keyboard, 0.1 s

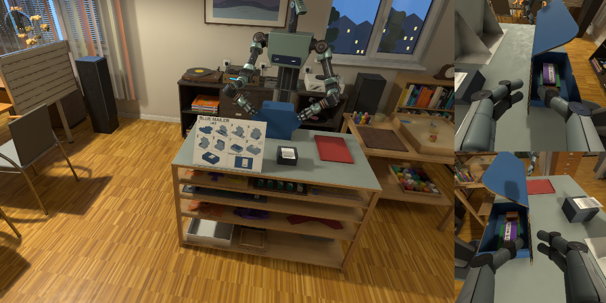R 219 759 1705, 78 59 -20, -22 -4 -98, 21, tips 0 -20 145, 12 19 147, -12 19 147. L 521 758 1653, -80 59 8, 11 2 99, 22, tips 0 20 146, 12 -19 146, -12 -19 146. Base. Camera 1754, 2 54 84, 100 -3 0

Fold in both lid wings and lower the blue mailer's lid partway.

R> x6 thumb 0 5 0 index 0 -5 0 middle 0 -5 0 L> x6 thumb 0 -5 0 index 0 4 0 middle 0 5 0
